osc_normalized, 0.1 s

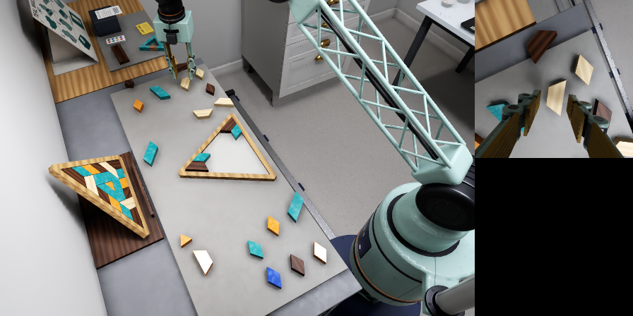R 933 -378 79, 0 0 -100, -98 -22 0, 50. Base. Camera 401 526 926, 19 -55 -81, -95 -31 -1

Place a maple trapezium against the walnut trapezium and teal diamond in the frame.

[-0.007, -0.001, -0.051, 0.000, 0.000, 0.000, 0.43, 0.000, 0.000, 0.000]
